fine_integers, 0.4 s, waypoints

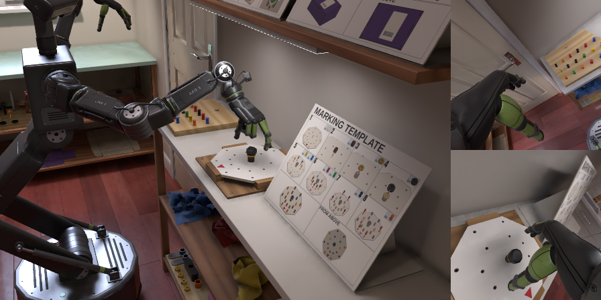R 553 -561 104, -1 -1 -100, 48 -88 0, 96, tips 15 -12 123, 24 106 124, 6 106 125, -10 40 66, -22 39 60. L 288 175 343, 0 0 -100, -100 0 0, 96, tips 15 12 123, 21 -106 124, 4 -106 125, -13 -107 122, -28 -104 102. Base. Camera -25 -1737 685, 35 84 -42, 92 -38 0
55329,-56088,10402,30410,7779,-192,9600,1495,-1189,12296,2377,10559,12422,564,10555,12534,-1006,4027,6633,-2165,3865,5986,28782,17458,34305,22219,-22209,-29,9600,1502,1197,12309,2111,-10564,12424,399,-10618,12530,-1255,-10691,12154,-2815,-10436,10223,0,0,0

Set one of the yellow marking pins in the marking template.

54782,-51783,11371,29933,9331,-88,7132,1495,503,12394,2379,8960,12521,607,9236,12541,-1009,4021,6645,-2139,3858,5988,28801,17429,34304,22210,-22200,-4,9600,1500,1194,12310,2112,-10562,12425,399,-10616,12531,-1257,-10692,12153,-2816,-10435,10223,-2,3,-2
